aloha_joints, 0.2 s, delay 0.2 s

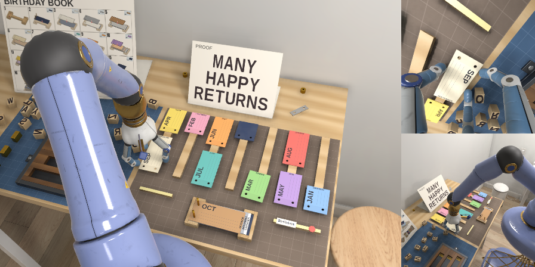R joints -41 50 -17 101 25 33 -83, 479 216 25, 0 0 -100, -2 100 0, 63, tips 0 -55 147, 28 16 147, -28 16 147. Torso joints 580. Base. Camera -57 -171 896, 58 24 -78, 30 -95 -7
[-0.707, 0.870, -0.304, 1.766, 0.436, 0.574, -1.453, 0.44, 0.000, -0.055, 0.147, 0.028, 0.016, 0.147, -0.028, 0.016, 0.147, 0.580, 0.000, 0.000, 0.000]

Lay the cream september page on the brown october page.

[-0.706, 0.871, -0.302, 1.768, 0.437, 0.570, -1.454, 0.33, 0.000, -0.042, 0.147, 0.022, 0.012, 0.147, -0.022, 0.013, 0.147, 0.580, 0.000, 0.000, 0.000]
